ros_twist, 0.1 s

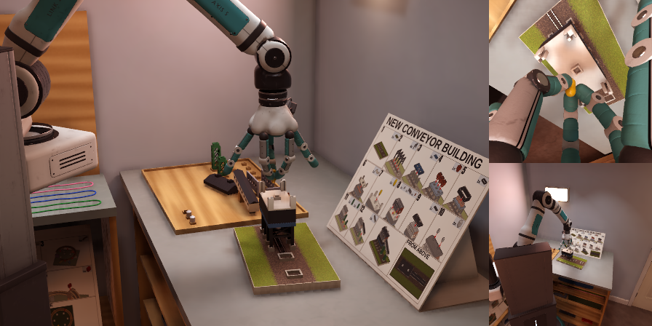R 370 -416 175, 0 0 -100, -76 -65 0, 8, tips 0 -11 146, 98 -32 142, 7 10 146, -7 11 146, -95 -31 143. Base. Camera -912 -1141 661, 81 50 -30, 52 -85 -2

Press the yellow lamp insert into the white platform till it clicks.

twist: {linear: {x: -0.005, y: -0.019, z: -0.064}, angular: {x: 0.00, y: -0.01, z: -0.04}}
gripper: {position: 0.000}
thumb: {thumb_x: 0.000, thumb_y: 0.000, thumb_z: 0.000}
index: {index_x: 0.000, index_y: 0.000, index_z: 0.000}
middle: {middle_x: 0.000, middle_y: 0.000, middle_z: 0.000}
ring: {ring_x: 0.000, ring_y: 0.000, ring_z: 0.000}
little: {little_x: 0.000, little_y: 0.000, little_z: 0.000}
cmd_vel: {linear: {x: 0.000, y: 0.000}, angular: {z: 0.00}}
